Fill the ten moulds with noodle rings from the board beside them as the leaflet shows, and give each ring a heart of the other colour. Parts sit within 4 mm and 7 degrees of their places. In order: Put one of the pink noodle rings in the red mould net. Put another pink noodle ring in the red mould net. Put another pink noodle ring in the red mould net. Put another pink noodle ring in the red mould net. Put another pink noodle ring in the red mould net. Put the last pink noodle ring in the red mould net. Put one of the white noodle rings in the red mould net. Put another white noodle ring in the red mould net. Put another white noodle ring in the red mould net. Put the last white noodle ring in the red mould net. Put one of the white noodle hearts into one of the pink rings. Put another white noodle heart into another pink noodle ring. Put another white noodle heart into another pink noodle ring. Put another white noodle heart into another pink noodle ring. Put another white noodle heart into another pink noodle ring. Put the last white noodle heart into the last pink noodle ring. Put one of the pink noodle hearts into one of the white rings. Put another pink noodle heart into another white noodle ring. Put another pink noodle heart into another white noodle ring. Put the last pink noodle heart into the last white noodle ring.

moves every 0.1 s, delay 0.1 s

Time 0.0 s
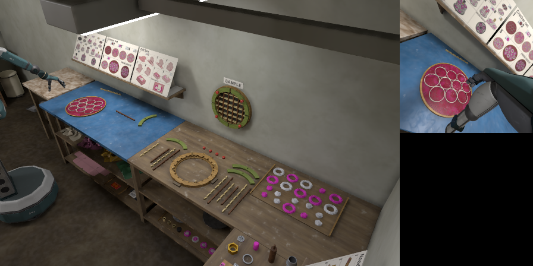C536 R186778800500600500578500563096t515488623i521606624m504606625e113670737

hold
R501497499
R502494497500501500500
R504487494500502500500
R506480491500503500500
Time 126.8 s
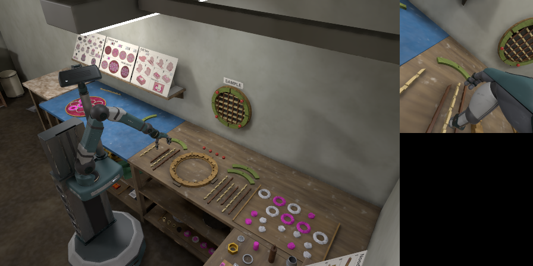C536 R432819649500600500577500564081t515499624i524595625m506595626e360709585

B571500498
B570500498
B569500499
B567500499
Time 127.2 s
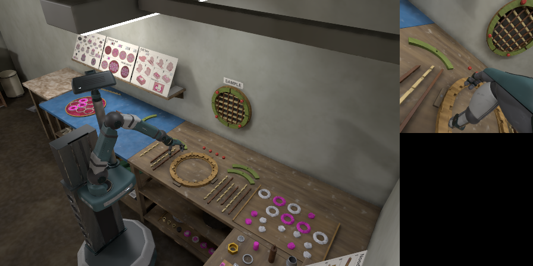C536 R456819630500600500577500564081t515499624i524595625m506595626e384709565

B565500499
B563500498
B561500498
B559500498
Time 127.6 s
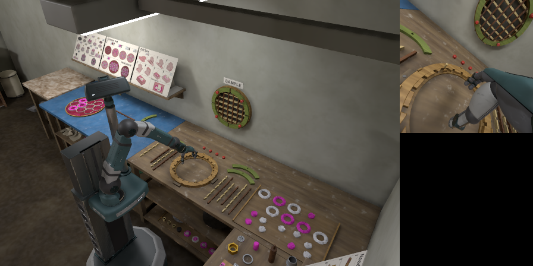C536 R480819610500600500577500563081t515499624i524595625m506595626e406709548

B557500499
B554500499
B551500499
B548500499
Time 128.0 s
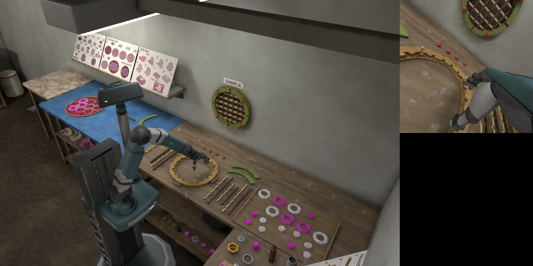C536 R499819595500600500578500563081t515499624i524595625m506595626e424709533

B546500499
B543500499
B539500499
B536500499
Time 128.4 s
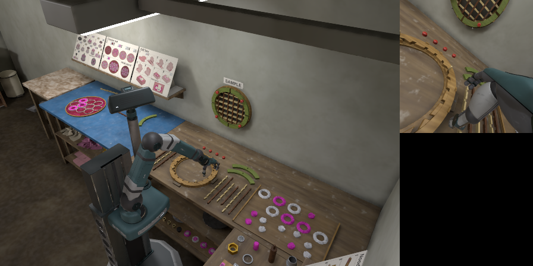C536 R513819583500600500578500563081t515499624i524595625m506595626e439709521

B534500499
B530500500
B526500500
B523500500
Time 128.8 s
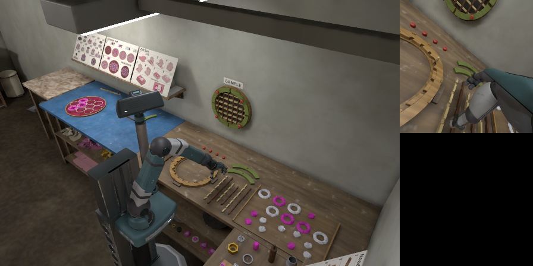C536 R522819576500600500578500563081t515499624i524595625m506595626e449709512

B520500499
B516500500
B513500500
B509500500
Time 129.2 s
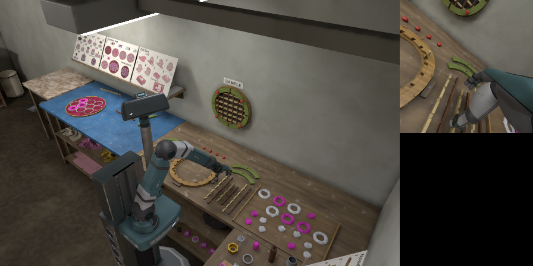C536 R527819571500600500578500563081t515499624i524595625m506595626e455709507

B505500500
hold
hold
hold
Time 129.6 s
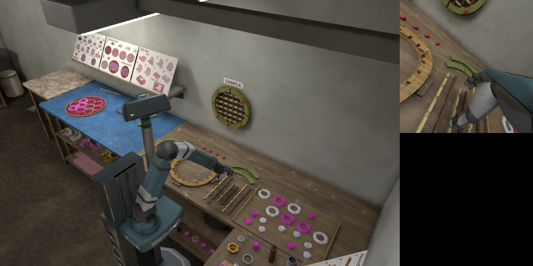C536 R529819570500600500578500563081t515499624i524595625m506595626e456709507

hold
R505500498500501500500
R511501496500502500500
R521502492500504500500
R530502489500505500500
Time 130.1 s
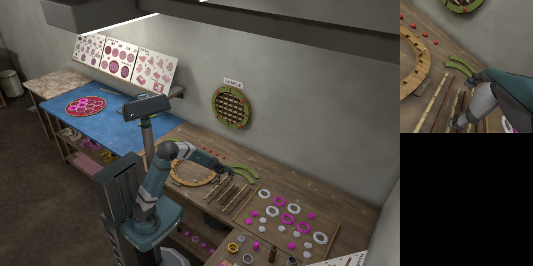C536 R532819569500600500579500561081t515499624i524595625m506595626e458711507

R540502486500507500500
R547503483500508500500
R550503481500508499500
R551503480500507499500
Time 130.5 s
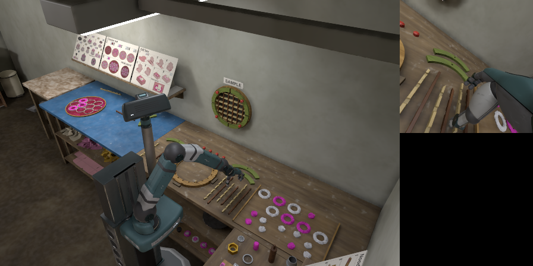C536 R550820563499600500585501552081t515499624i524595625m506595626e468716508

R552503480500507499500
R552504480500507499500
R552503480500507499500
R552503479500507499500
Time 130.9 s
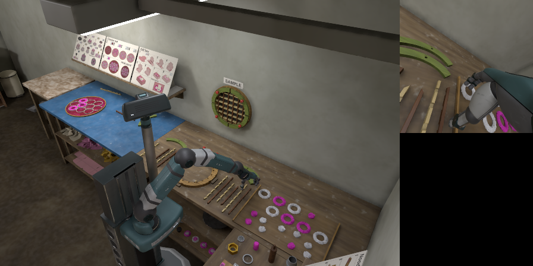C536 R575822555499600500591501542081t515499624i524595625m506595626e481726507

R551504480500506499500
R551504481500505499500
R549505482500505499500
R546506483500505499500
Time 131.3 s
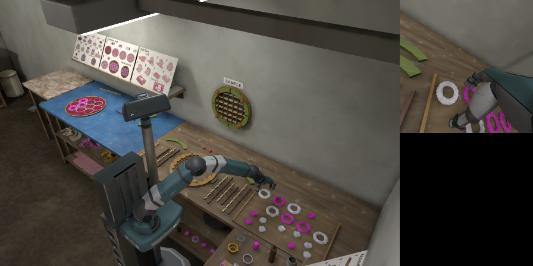C536 R597824547499600500594501534081t515499624i524595625m506595626e493740506

R538507485500504499500
R530508488500503499500
R519508493
R511507496500501499500
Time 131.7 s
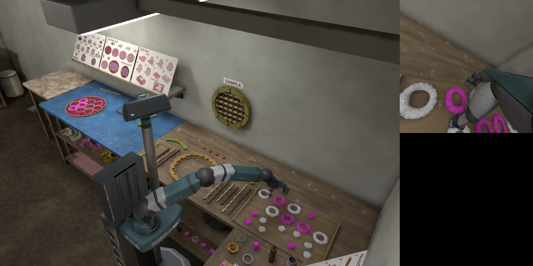C536 R609827543499600500596501530081t515499624i524595625m506595626e501756505

R505503498
hold
R500500499
hold
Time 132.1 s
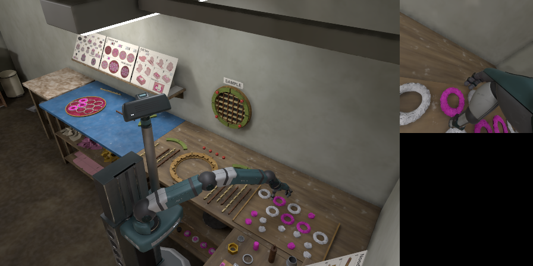C536 R611828542500600500596500529081t515499624i524595625m506595626e502758505

hold
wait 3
R500499500
hold
hold
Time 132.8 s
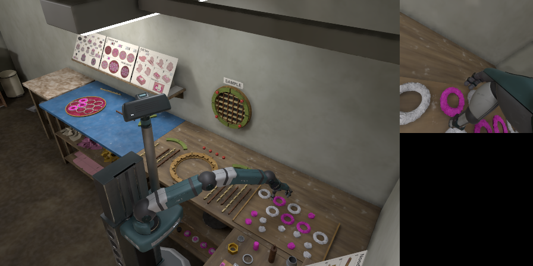C536 R611828542500600500596500529081t515499624i524595625m506595626e502758505

hold
R501506501
R502513503
R503517505
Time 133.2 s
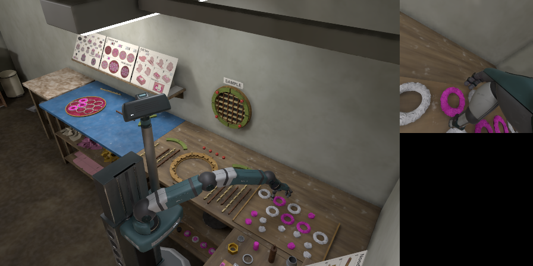C536 R612832543500600500596500529081t515499624i524595625m506595626e503760506

R503517504
R501515502
R500511501
R500507501
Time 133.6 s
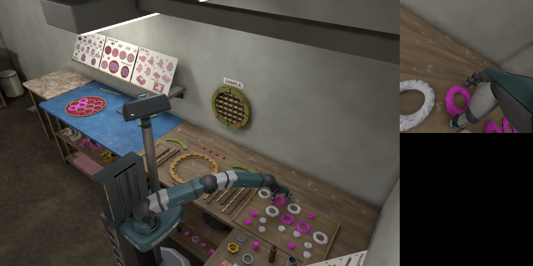C536 R613837544500600500596500529081t515499624i524595625m506595626e504765506

R500504501
hold
R500500500500500500500
hold
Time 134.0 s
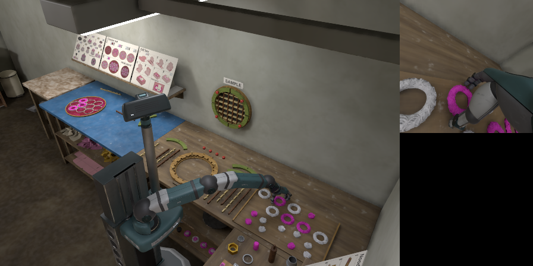C536 R613838544500600500596500529081t515499624i524595625m506595626e504766506

hold
Rt501506500i500494500m500495499
Rm500495500
hold
Rt500505500i500494500m500495500
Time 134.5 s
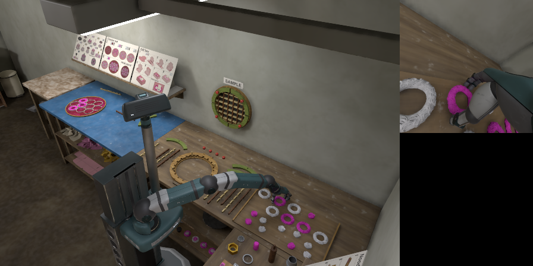C536 R613838544500600500596500529072t515504624i524590625m506591625e504766507

Rt500501500i500499500
Rt500502500m501500500
Rt500507500i499498500m500499500
Rt500511500i499495500m500498500
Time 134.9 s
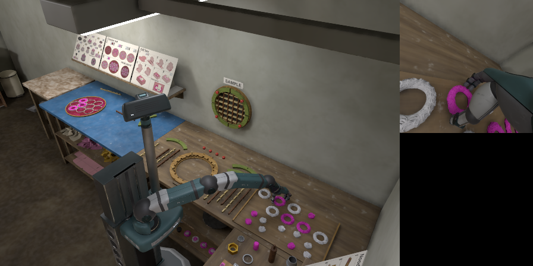C536 R613838544500600500596500529070t515504624i524589625m506590625e504766507

Rt500513500i499494500m500495499
R500495500
R499489500t501512500i500492500m500493499
R494480501500499500500m500494500
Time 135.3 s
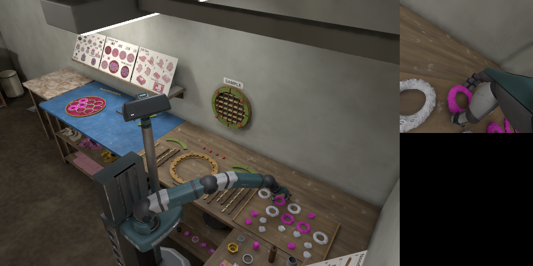C536 R613836544500600500596500529067t515506624i524588625m506589625e504764506

R488474504
R475474508500498500500
R463478511500496500500
R455483514500495500500
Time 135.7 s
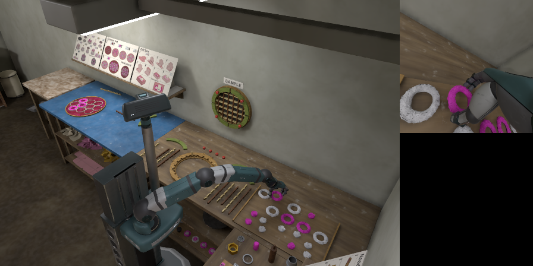C536 R603826547501600500594499533066t515506624i524587625m506588625e497746507

R452488515500495501500
R451492516500495501500
R450495516500495501500
R450496516500495501500
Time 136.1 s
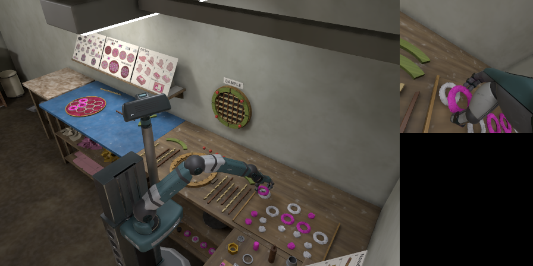C536 R582822553501600500592499540066t515506624i524587625m506588625e484729507

R450497517500494501500
R450497517500494501500
R450497517500493501500
R451496517500493501500
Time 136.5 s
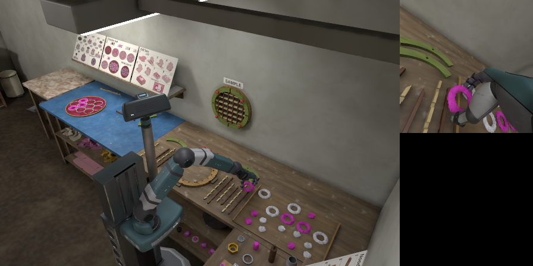C536 R560821559501600500588499548066t515506624i524587625m506588625e472718507

R451496517500493501500
R453497517500493501500
R456497516500493501500
R463498513500494501500
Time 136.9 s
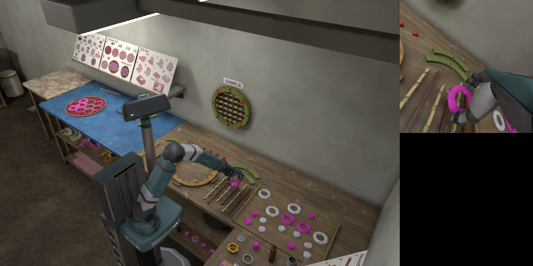C536 R540819565501600500582499557066t515506624i524587625m506588625e461712507

R470498511500495501500
R479499508500496501500
R487499506
R493500503
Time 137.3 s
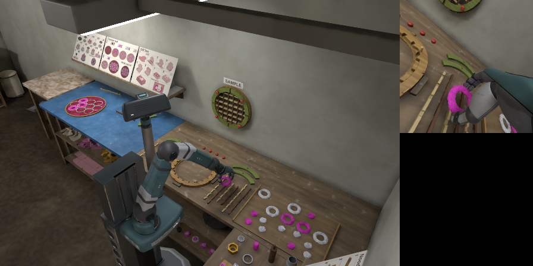C536 R530819568500600500579500561066t515506624i524587625m506588625e456709506

hold
hold
R500499501
hold
B498500500
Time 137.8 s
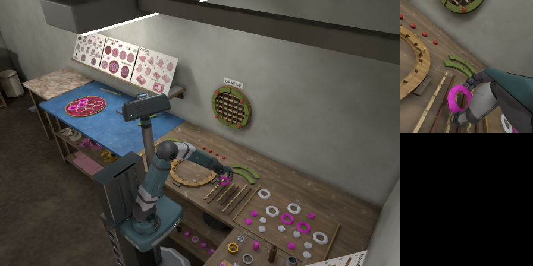C536 R530819569500600500579500561066t515506624i524587625m506588625e456709506

B495500500
B491500500
B487500500
B483500500
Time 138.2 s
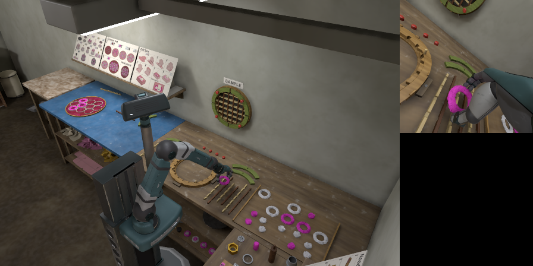C536 R528819570500600500579500561066t515506624i524587625m506588625e453709508

B479500501
B475500501
B471500502
B468500502
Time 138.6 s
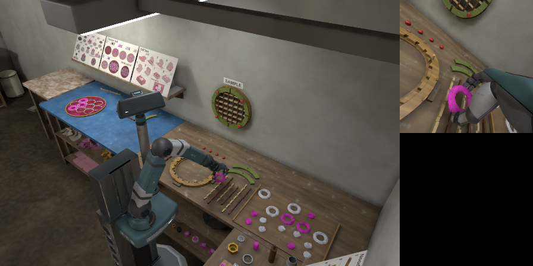C536 R519819578500600500579500561066t515506624i524587625m506588625e445709515

B465500502
B461500501
B458500501
B455500502
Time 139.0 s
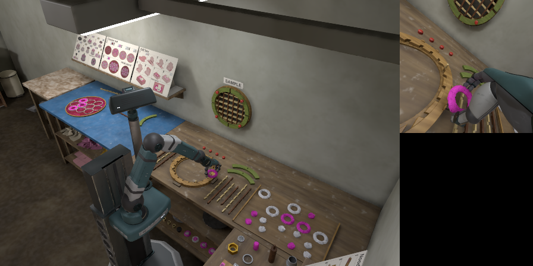C536 R507819587500600500579500562066t515506624i524587625m506588625e432709526

B452500502
Rt502512500m499495500 B448500502
B445500502
B443500503
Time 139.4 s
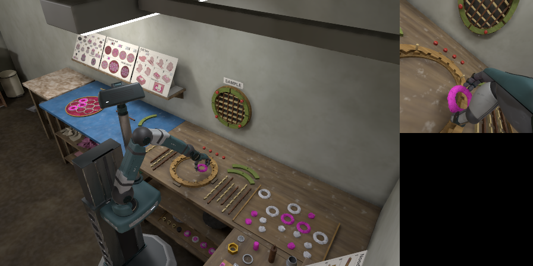C536 R490819601500600500578500562066t516506624i524587625m506588625e415709540

B441500503
B438500502
B436500502
B434500503
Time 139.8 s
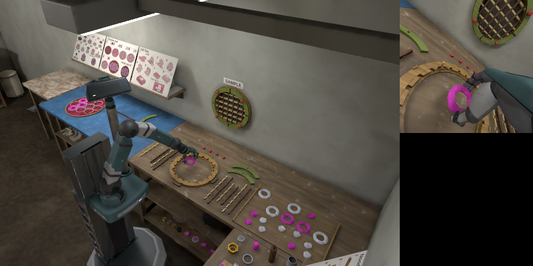C536 R469819619500600500578500563066t516506624i524587625m506587625e394709557

B432500503
B430500503
B429500503
Rt499512500 B427500503
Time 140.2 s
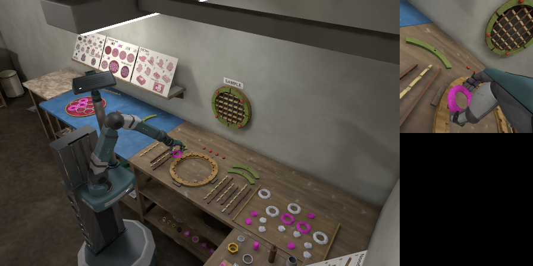C536 R442819641500600500577500563066t516506624i524587625m506587625e370709576

B427499503
B426499503
B424500501
B424500501
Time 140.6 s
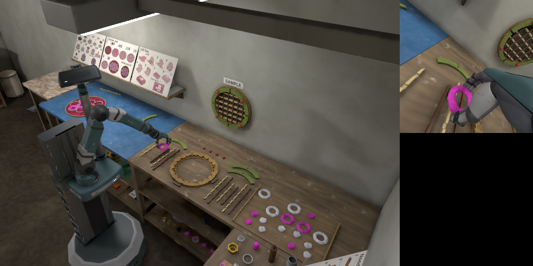C536 R419819659500600500577500564066t515507624i524587625m506588626e344709596

B424500503
B424500503
B424500503
B424500503
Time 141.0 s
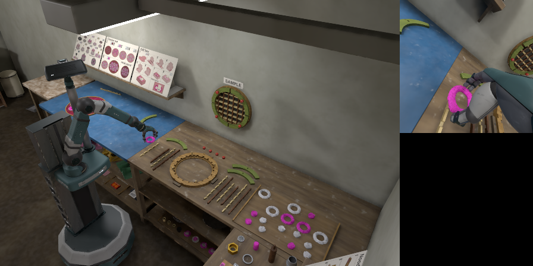C536 R392819680500600500576500564066t515507624i524587625m506588626e317709617

B424500503
B425499503
B426499503
B427500501
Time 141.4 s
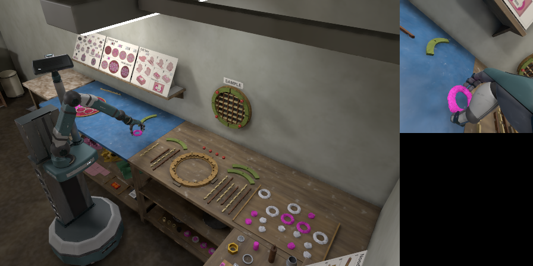C536 R364819701500600500576500565066t515507624i524587625m506588626e291709637

B429500501
B430500503
B432500503
B433500503
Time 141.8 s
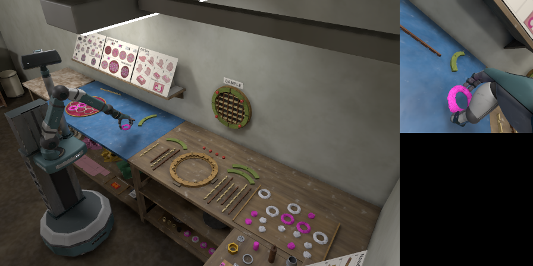C536 R339819720500600500575500566066t515507624i524587625m506588626e266709655

B435500503
B437500503
B440500502
B442500502
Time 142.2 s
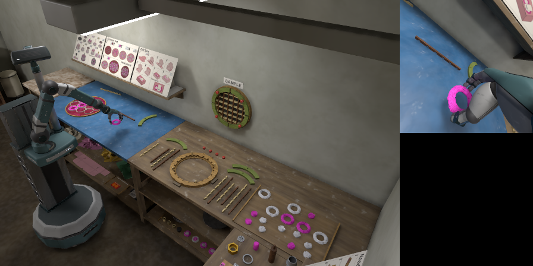C536 R316819737500600500575500566066t515507624i524587625m506588626e244709672

B445500502
B448500502
B451500502
B453500502
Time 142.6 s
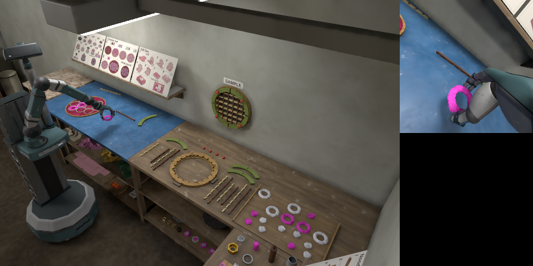C536 R296819751500600500575500567066t515507624i524587625m506588626e225709685

B457499502
B460499502
B464500500
B467500499
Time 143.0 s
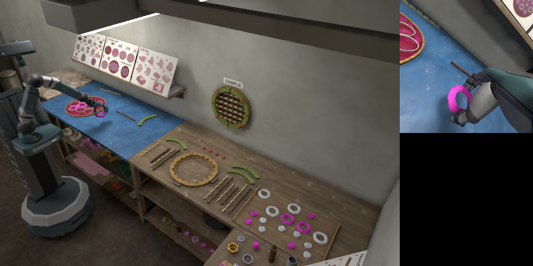C536 R280819763500600500574500567066t515507624i524587625m506588626e210709696

B471500500
B474500501
B478500501
B482500501
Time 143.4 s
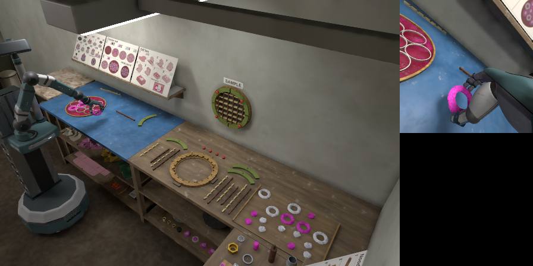C536 R269819771500600500574500567066t515507624i524587625m506588626e201709702

B486500500
B489500500
B493500500
hold
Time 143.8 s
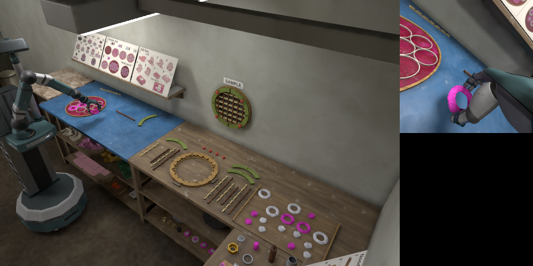C536 R265819773500600500574500567066t515507624i524587625m506588626e197709705

hold
hold
hold
R497500505500499500500
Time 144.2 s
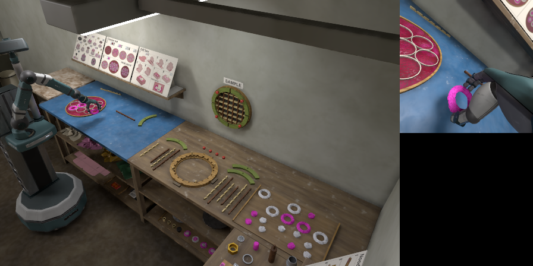C536 R265819773500600500574500567066t515507624i524587625m506588626e197709705

R495501510500497500500
R490502519500495500500
R486503528500494500500
R481504538500492500500
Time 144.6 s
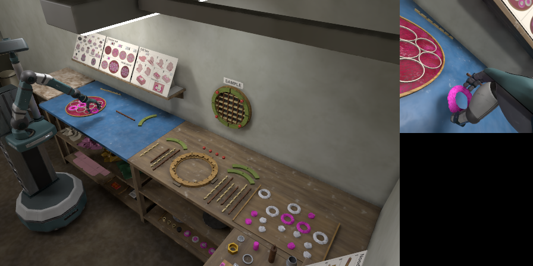C536 R261819781500600500569500572066t515507624i524587625m506588626e197711709

R477504545500490500500
R475505548500490500500
R475505549501491500500
R474505549501491500500
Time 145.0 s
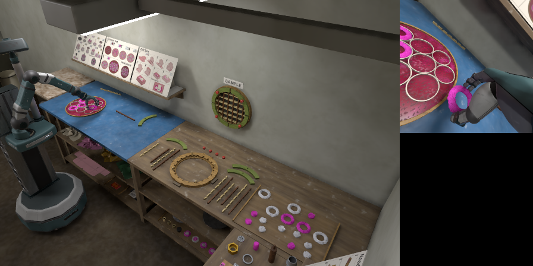C536 R253821798500600499560500580066t515507624i524587625m506588626e197715718

R474506549501491500500
R475508547500492500500
R477509544500493500500
R480509537501494500500
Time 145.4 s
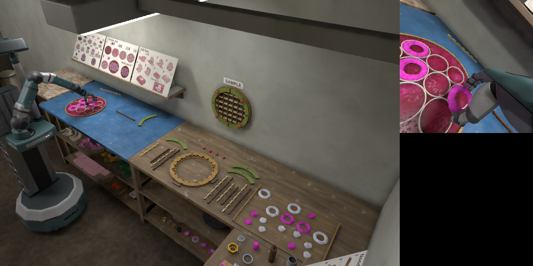C536 R242824818500600499549501587066t515507624i524587625m506588626e196723730

R484510528501496500500
R490510517501497500500
R495509509
hold
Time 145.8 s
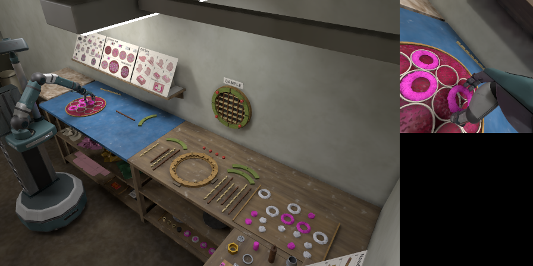C536 R237829828500600499544500590066t515507624i524587625m506588626e195728735

R499501501
hold
hold
hold
R496504499
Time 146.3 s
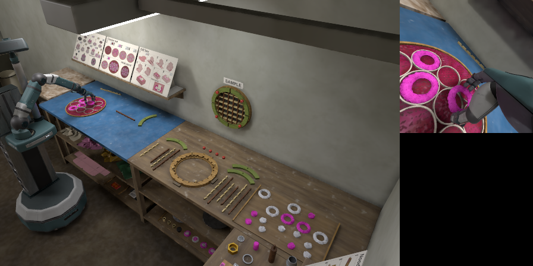C536 R236830829500600500543500590066t515507624i524587625m506588626e195728736

R493509499500499500500
R493512499
R495512499500499500500
R496511499
